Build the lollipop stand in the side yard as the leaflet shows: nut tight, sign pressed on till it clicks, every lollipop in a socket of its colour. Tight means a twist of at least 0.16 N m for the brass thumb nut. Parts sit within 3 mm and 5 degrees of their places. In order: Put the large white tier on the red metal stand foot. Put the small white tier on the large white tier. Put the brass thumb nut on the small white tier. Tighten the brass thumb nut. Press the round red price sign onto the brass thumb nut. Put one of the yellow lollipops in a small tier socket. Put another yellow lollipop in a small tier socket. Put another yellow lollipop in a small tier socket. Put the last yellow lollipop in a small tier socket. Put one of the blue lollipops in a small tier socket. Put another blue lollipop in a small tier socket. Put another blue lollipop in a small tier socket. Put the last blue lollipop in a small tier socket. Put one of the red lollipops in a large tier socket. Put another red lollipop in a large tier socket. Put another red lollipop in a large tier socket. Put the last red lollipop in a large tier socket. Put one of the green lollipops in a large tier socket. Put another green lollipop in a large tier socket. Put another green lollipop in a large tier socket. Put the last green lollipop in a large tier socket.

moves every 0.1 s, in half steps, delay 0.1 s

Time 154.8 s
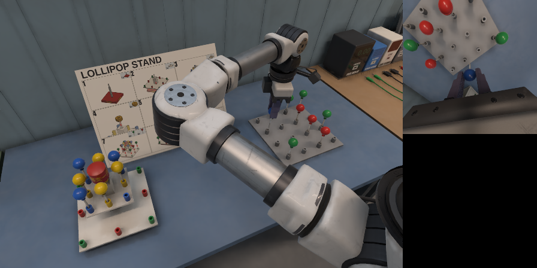C546 R549630394501600500495500400026e486573330

R394472427497512500500e443502392
R394472427497514500500
R393472428500514500500
R394472430500514500500
R396474429498514501500
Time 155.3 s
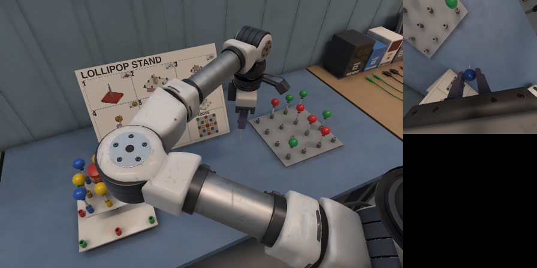C546 R525623377501600500486501401026e472572301

R396474429498514501500
R393474428498514501500
R393474428500514500500e502480388
R393476428500514500500e509476390
R394476427500512500500
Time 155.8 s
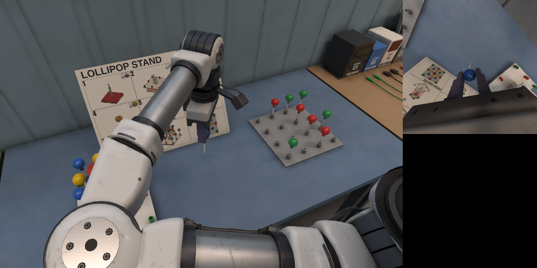C546 R496616356501600501472501404026e469572272

R394478427498512501500e519480410
R393482428498512501500e522478420
R393484428498510501500e521488429
R396490429500508500500e518504438
R401496432500506500500e523484445
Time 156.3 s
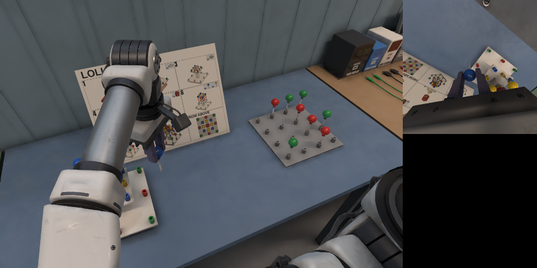C546 R469611338501600501462501407026e474568250

R423510445498504501500e520482460
R449516463500502503500e512492476
R475516484
hold
hold
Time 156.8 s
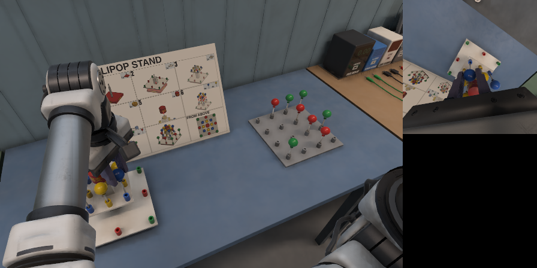C546 R453612326501600501459501409026e478567241

hold
hold
R500506500502502496500
R497514500
R497522500502500496500
